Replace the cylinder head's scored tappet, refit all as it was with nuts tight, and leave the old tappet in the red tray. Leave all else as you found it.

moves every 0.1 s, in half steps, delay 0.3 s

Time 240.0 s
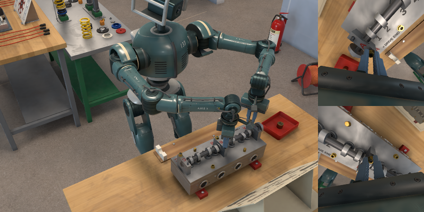C541 R564753479500600499457499410012e490700491 L598753513500600500428500570012e624702584

R500500500500612500500 L500500500500612500500
R500500500500610500500e500498500 L502500499500610500500e501494497
R500500500500612500500 L502500499500612500500
R500500500500612500500 L502500499500612500500
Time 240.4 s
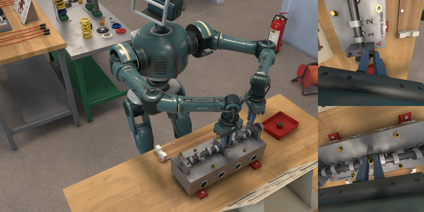C541 R564753479500600500404499471012e490700491 L598753513500600500503500600012e624702584

R500500500500610500500e500500500 L502500499499610498500
R500500500500612500500 L502500499498612501500
R500500500500606500510 L502500499500604500510
R500500500500566500500 L501500497500566500500e503494501
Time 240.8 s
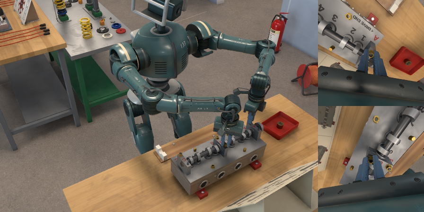C541 R564753479500600500414500550012e490700491 L598753514500600501576499566012e624702584

R500500500500524500500 L499500498
L498500501498504501500
hold
hold
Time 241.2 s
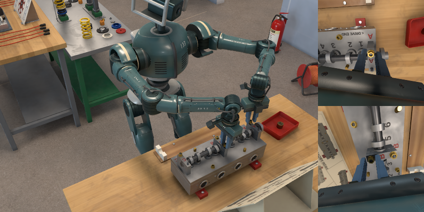C541 R564753478500600500449500586022e490701491 L599753513500600501598499521022e624701584

hold
R498500501500456500500e500492500 L500500500502454499500e500498500
R498500501500410500500 L500500500502410499500
R500498500500392500500 L500498500500394500500
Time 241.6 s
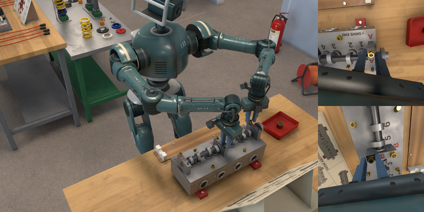C541 R564753479500600500449500586022e490701491 L598753513500600500598500521022e625701584

R502500499500394500500 L500500500500394500500
R502500499500392500500e503496501 L500500500500392500500
R500500500500392500500 L500500500500392500500
R500500500500392500500 L500500500500392500500
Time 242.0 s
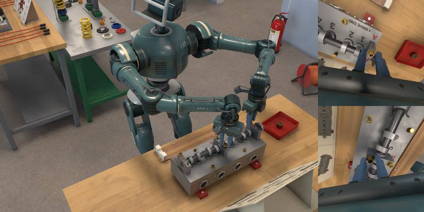C541 R564753479500600500405500531022e490700491 L598753514500600500560499580022e625701584

R500502500500390500500 L500502500500390500500
R500500500500392500500e497496499 L500500500500392500500e502496499
R498500501500392500500 L500500500500392500500
R500498500500394500500 L500498500500394500500
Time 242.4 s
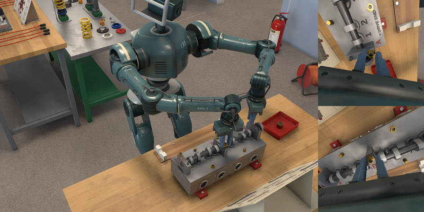C541 R564753479500600500412500453022e490700491 L598753513500600500483500599022e625702584

R500500500500392500500 L500500500502392499500
R500500500500392500500e501496502 L500500500500392500500e499498496
R500500500500392500500 L500500500500390500500
R500500500500394500500 L500500500500392500500
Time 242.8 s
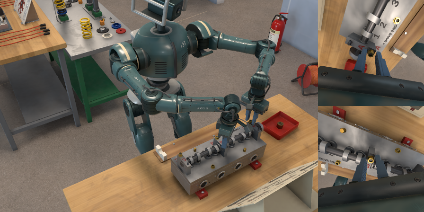C541 R564753479500600500473500404022e490700490 L598753513500600500418500557022e624702584

R500500500500392500500 L500500500500392500500
R500500500500392500500e501494502 L500500500500394500500e499498498
R500500500500392500500 L500500500500394500500
R500500500500392500500 L500500500500392500500
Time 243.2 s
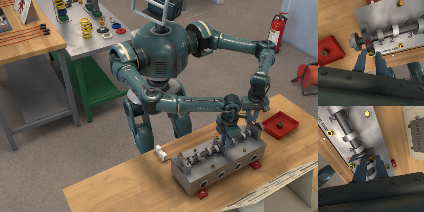C541 R564753479500600500551500414022e490700490 L598753513500600500402500479022e624702584

R500500500500392500500 L500502500500392500500e502496499
R502500499500394500500e501496502 L500500500500394500500
R500498500500392500500 L500498500500392500500
R500498500499392498500 L500498500500392500500
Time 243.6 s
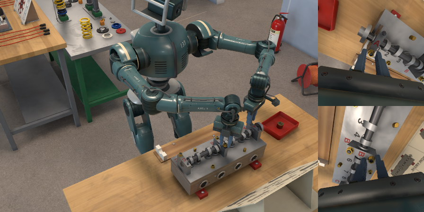C541 R564753479499600500597501477022e490700491 L598753513501600500447501415022e624702584

R500502500499392498500 L500500500500392500500
R500500500500394500500e500496500 L500500500500394500500e500506500
R500500500500400500500 L500500500500400500500
R500500500500438500500 L500502500500436500500
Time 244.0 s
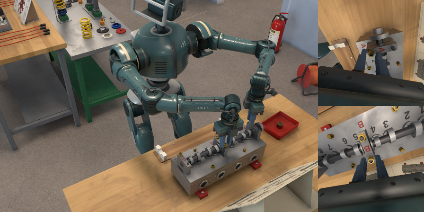C541 R564753479500600500584500555022e490700490 L598753513500600500525500403022e624702584

R500502500500478500500
hold
R500500500500500500478 L500498500500500500478
hold
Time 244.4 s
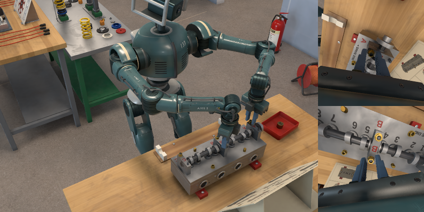C541 R564753479500600500549500587022e490700490 L598753513500600500567500426022e624703584

hold
hold
hold
hold
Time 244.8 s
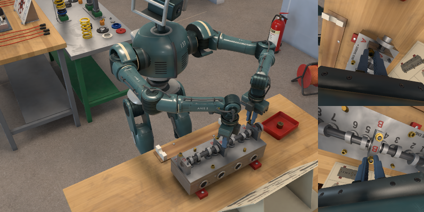C541 R564753479500600500549500587012e490700490 L598753513500600500567500426012e624703584

R500500500500546500500 L500500500500546500500e503490501
R500500500500592500500e500498500 L500500500500592500500
R500500500500610500500 L500500500500610500500
R500500500500612500500 L500500500500612500500
R500500500500612500500e500498500 L500500500500612500500e500506500
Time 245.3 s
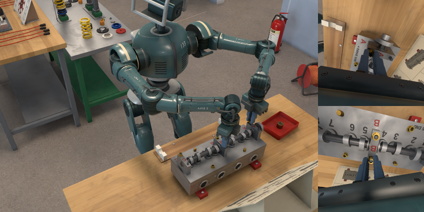C541 R564753479500600500575500567012e490700491 L598753513500600501539500408012e624701584

R500500500500612500500 L500500500500612500500
R500500500500612500500 L500500500500612500500
R500500500500612500500 L500500500500612500500e503494501
R500500500500612500500e500498500 L500502500500612500500
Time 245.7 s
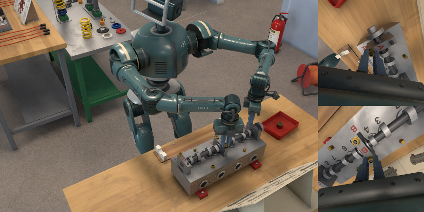C541 R564753479500600500599500490012e490700490 L598753513501600500458501409012e624702584

R500500500500612500500 L500502500500612500500
R500500500500612500500 L500502500500612500500
R498500501501610502500e500498500 L500502500500610500500e502504499
R498500501501612502500 L499502498500612500500
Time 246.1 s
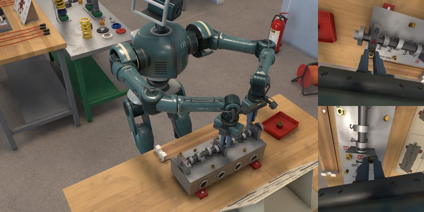C541 R564753479500600500559500419012e490700490 L598753514501600500405501470012e625701584

R498500501500612500500 L499502498500612500500
R498500501500610500500e500496500 L499502498500610500500
R498500501503610501500 L500502500500610500500e502494499
R498500501502610499500 L500502500500610500500
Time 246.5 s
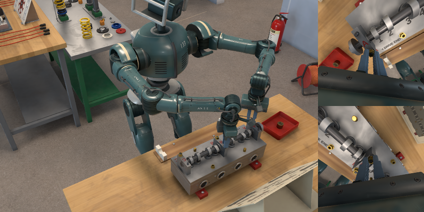C541 R564753479500600499480499402012e490700490 L599753513501600500414500550012e625702584

R498500501500610500500 L500502500500610500500
R498500501501612502500 L500502500500612500500
R499500503501612502500e501496502 L500502500500612500500
R499500503500610500500 L500502500500610500500
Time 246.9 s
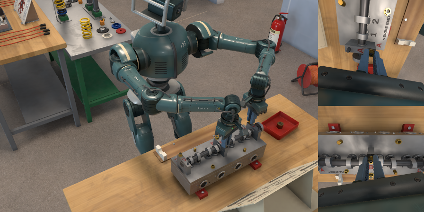C541 R564753478500600499414500449012e490700490 L599753513500600500479500598012e625702584

R499500503500610500500 L498502501500610500500e501494497
R501500502500610500500 L498502501500610500500
R501500502500610500500 L500502500500612500500
R501500502500610500500e498500501 L500502500500612500500
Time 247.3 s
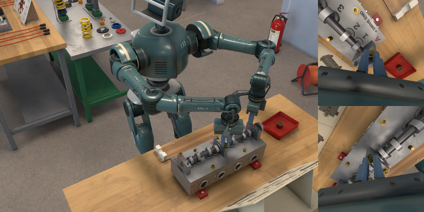C541 R564753478500600500404500529012e490700491 L599753513500600500558500582012e625701584

R501500502500606500510 L500502500500604500510
R501500502500566500500 L500502500500564500500
L500500500500524500500
hold
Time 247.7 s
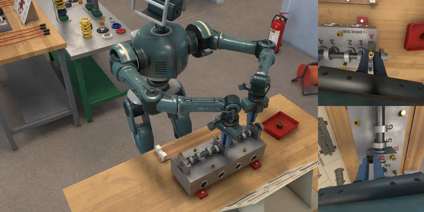C541 R564753479499600500455500590017e490700491 L599753513500600500599500514015e625702584

R499500498500500500500
L500500500
hold
hold
R500500500500456500500 L500500500500454500500e502492499
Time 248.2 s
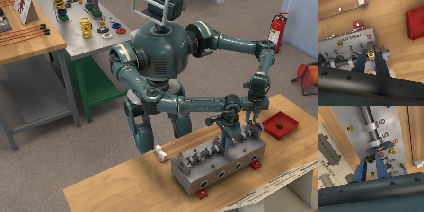C541 R564753479500600500465500594022e490701491 L599753513500600500600500503022e625702584

R500500500500410500500 L500500500500410500500
R500500500500392500500e497496499 L500500500500394500500
R500500500500394500500 L500500500500394500500
R500500500502392499500 L500500500500392500500
R500502500502392499500 L500502500500392500500
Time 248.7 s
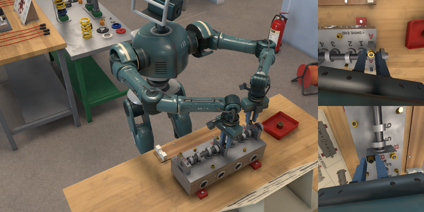C541 R564753479500600500430500571022e490700491 L598753513500600500590500544022e625701584

R500500500500392500500e500494500 L500500500500392500500e502504499
R500500500500392500500 L500498500500392500500
R500498500500392500500 L500498500500392500500
R500498500500392500500 L500500500500392500500e502494499
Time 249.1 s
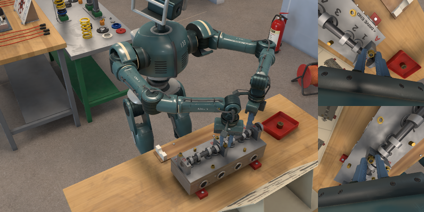C541 R564753479500600500400500499022e490700491 L599753513500600500531500595022e625702584

R500500500500392500500 L500502500500392500500
R500500500500392500500e498496501 L500500500500392500500
R500502500500392500500 L500500500500392500500
R500500500500394500500 L500500500500394500500
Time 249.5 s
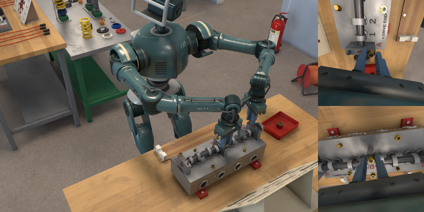C541 R564753479499600500432500427022e491700491 L599753513501600500452500588022e625701584

R500500500500392500500 L500500500500392500500
R500500500500392500500e497496499 L500500500500392500500e502504499
R500500500500394500500 L500500500500394500500e500498500
R500500500500394500500 L500500500500394500500
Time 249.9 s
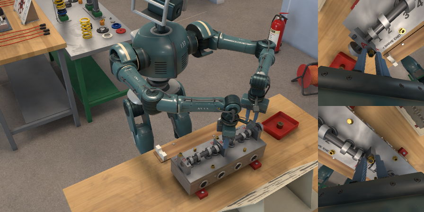C541 R564753479499600500506500400022e491700491 L599753513501600500403501526022e624702584

R500500500502392499500 L500500500500392500500
R500500500502392499500 L500500500500392500500e503496501
R500500500499392498500e499498498 L500500500500392500500
R500500500499392498500 L500498500498392501500
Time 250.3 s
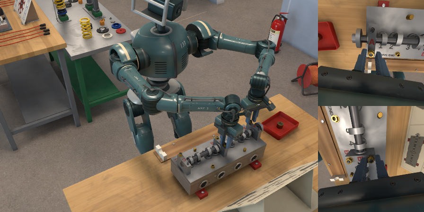C541 R564753479499600500576500435022e491700491 L599753513501600500414501449022e624702584

R500498500500392500500 L500500500498392501500
R500500500500392500500e503496501 L500502500500392500500
R500500500500392500500 L500500500500392500500
R500500500500400500500 L500498500500400500500
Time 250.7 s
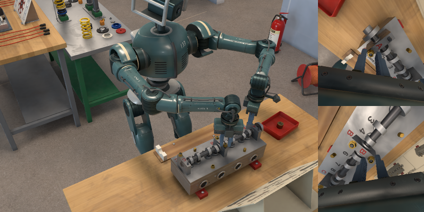C541 R564753479500600500599500510022e490700491 L598753513501600500478500402022e625702584

R500500500500438500500 L500500500500438500500
L500502500500476500500
hold
R500500500500500500478 L500500500500500500478
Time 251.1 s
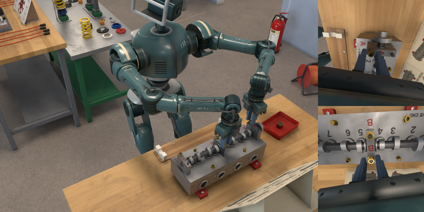C541 R564753479499600500567501575022e491700491 L599753513500600500549500413022e624702584

hold
hold
hold
hold
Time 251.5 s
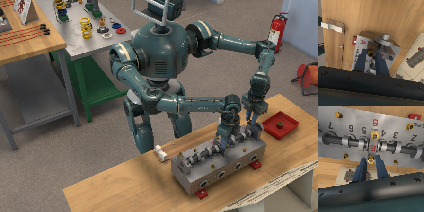C541 R564753479499600500563501577021e491700491 L599753513501600500554500416022e624702584

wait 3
R500502500500546500500 L500500500500546500500
R500502500500592500500e497498499 L500500500500594500500e503494501
R500502500500610500500 L500500500500610500500
R500502500500612500500 L500500500500610500500
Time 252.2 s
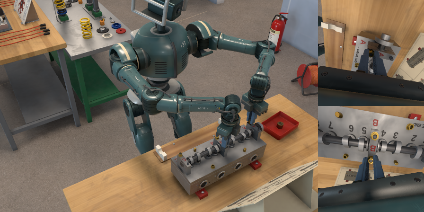C541 R564753479499600500566501575012e491700491 L598753513500600500550500413012e624703584

R500502500500612500500e496498500 L500500500500612500500
R500502500500610500500 L500500500500612500500
R500502500500612500500 L500500500500612500500e500498500
R500502500500612500500 L500500500500612500500
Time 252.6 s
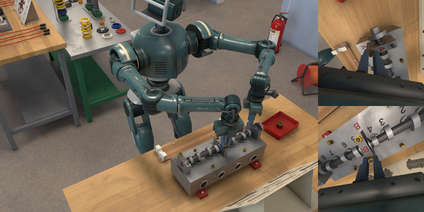C541 R564753479500600500600500503012e490700491 L599753513501600500471500404012e625702584

R500502500500612500500 L500500500500612500500
R500502500501610502500 L500500500500610500500e502494499
R500502500501610502500e501500502 L500500500500610500500
R500502500500612500500 L500500500500612500500
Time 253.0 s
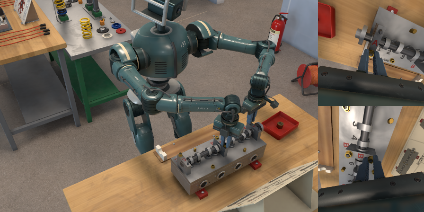C541 R564753479500600500569500428012e490700490 L599753513501600500410500457012e625702584

R498502501500612500500 L500500500500612500500
R498502501501612502500e500498500 L500500500500612500500e502504499
R498502501501612502500 L500500500500612500500
R500502500500612500500 L500500500500612500500
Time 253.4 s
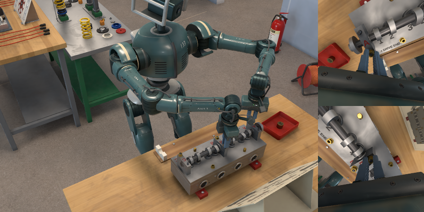C541 R564753479500600500494500400012e490700490 L599753513500600500407500537012e625701584

R498502501500612500500 L500500500500612500500e501494497
R498502501500612500500 L500500500500612500500
R500502500501612502500e500496500 L500500500500612500500e502500499
R501502502501612502500 L500500500500612500500
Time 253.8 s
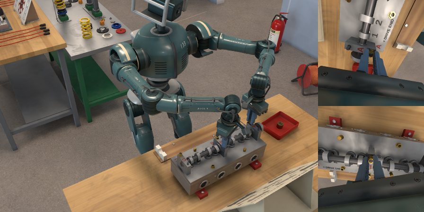C541 R564753478500600500422500437012e490700490 L599753513500600500465500594012e625702584

R501502502500612500500 L500500500500612500500
R500502500500610500500 L500500500500610500500e503496501
R500502500500612500500e498498501 L500500500500612500500
R501502502500612500500 L500500500500612500500
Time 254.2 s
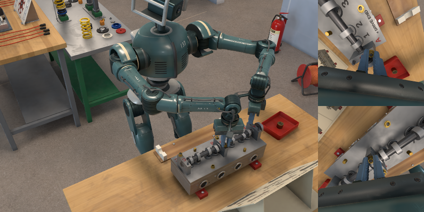C541 R564753478499600500401499516012e490700491 L599753513500600500547500588012e624702584

R501502502500612500500 L500500500500612500500
R501502502500604500510 L500500500500604500510
R500502500500564500500 L500500500500564500500
R500500500500524500500 L500500500500524500500
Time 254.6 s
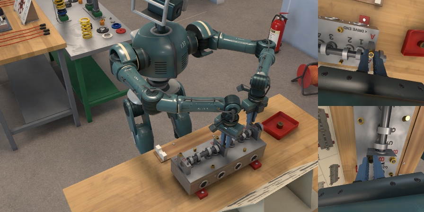C541 R564753479500600500445500584012e490700491 L599753513501600500597499525012e625701584

hold
hold
hold
hold
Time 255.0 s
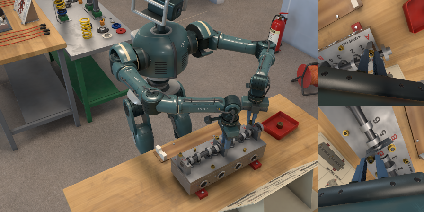C541 R564754479500600500482500598022e490701491 L599753513501600500599499486012e624702584

hold
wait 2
R500500500500454500500e499494498 L500500500500454500500
R500500500500410500500 L500500500500410500500
R500500500500394500500 L500500500500394500500e503496501
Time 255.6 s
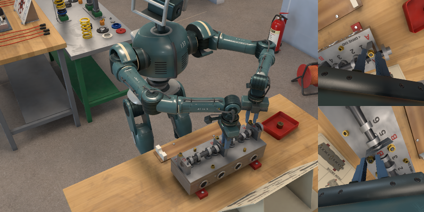C541 R564753479500600500482500598022e490701491 L599753513501600500599499486022e624702584

R500502500500394500500e498500501 L500500500500394500500
R500500500500392500500 L500500500500392500500
R500498500500392500500 L500500500500392500500
R500500500502392499500e500496500 L500500500500392500500e500506500
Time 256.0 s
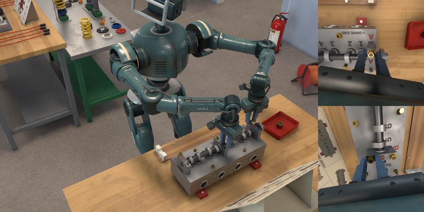C541 R564754479499600500428500569022e490701491 L599754513500600500588499547022e625701584

R500500500502392499500 L500500500500392500500
R500500500500392500500 L500500500500392500500e502496499
R500502500500392500500 L500500500500394500500
R500500500500394500500e503496501 L500498500500394500500
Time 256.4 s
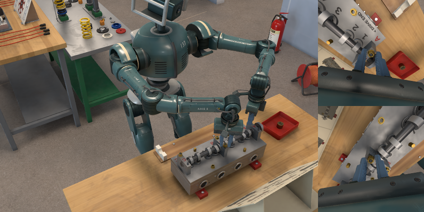C541 R564753479500600500400500495022e490700490 L599753513500600500527500596022e625702584

R500500500500392500500 L500500500500392500500
R500500500499392498500 L500502500500392500500
R500500500500392500500 L500502500500392500500
R500500500500394500500e500494500 L500500500500394500500e500506500
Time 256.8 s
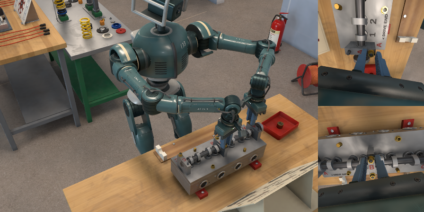C541 R564753479499600500434500425022e490700491 L599753513500600500450500587022e625701584

R500500500500392500500 L500498500500392500500e502496499
R500498500500394500500 L500500500500392500500
R500500500500392500500e498496501 L500500500500392500500
R502500499500390500500 L500500500500392500500
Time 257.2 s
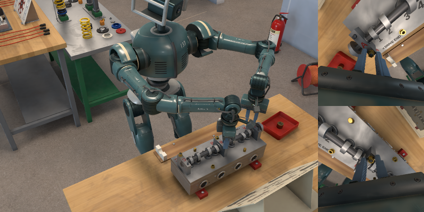C541 R564753479500600500509500400022e490700490 L599753513501600500403501524022e625702584

R500500500500392500500 L500500500500392500500
R500500500500394500500 L500500500500392500500e500498500
R500500500499392498500 L500500500500392500500
R500500500500390500500 L500500500498392501500
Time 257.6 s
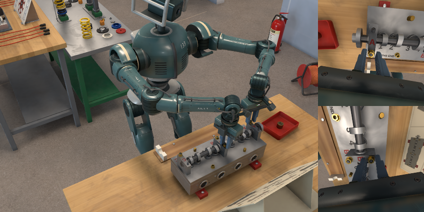C541 R564753479499600500578501437022e491700491 L599753513501600500416501446022e624702584

R500500500500392500500 L500500500498392501500
R500500500500394500500 L500500500500392500500e500496500
R500500500500400500500 L500500500500400500500
R500500500500438500500 L500498500500438500500
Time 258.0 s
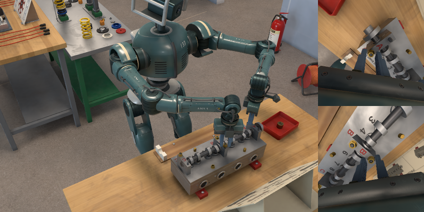C541 R564753479499600500599501513022e491700491 L599753513501600500480500402022e625703584

R500500500500476500500 L500500500
R500500500 L500500500500496500500
R500500500500500500478 L498500501500500500478
R500500500
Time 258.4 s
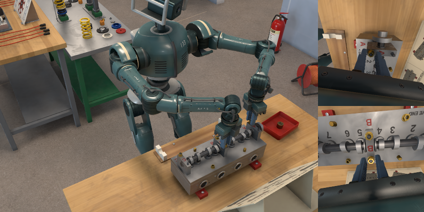C541 R564753479499600500576501565022e491700491 L599753513501600500537500407022e624702584

hold
hold
hold
hold
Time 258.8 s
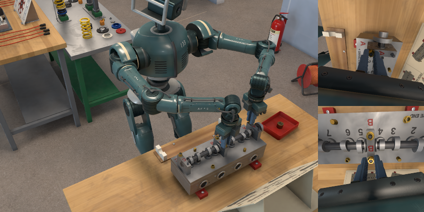C541 R564753479499600500576501565013e491700491 L598753513501600500538500407013e624702584

hold
hold
L501502502
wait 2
R500500500500546500500e497494499 L501502502500546500500e502500499
R500500500500592500500 L501502502500590500500
R500500500500608500500 L501502502500606500500
R500500500500608500500 L500502500500610500500e499498498
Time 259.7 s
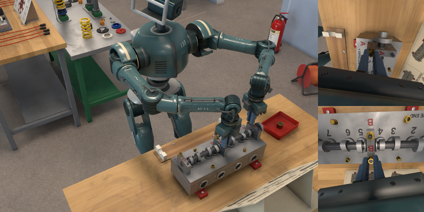C541 R564753479499600500584501555012e490700491 L598753513501600500525500403012e625702584

R500500500500608500500 L500502500500610500500
R500500500500610500500 L500502500500610500500
R500500500500610500500e500496500 L500502500500608500500e499504498
R500500500500610500500 L500502500500610500500e500498500
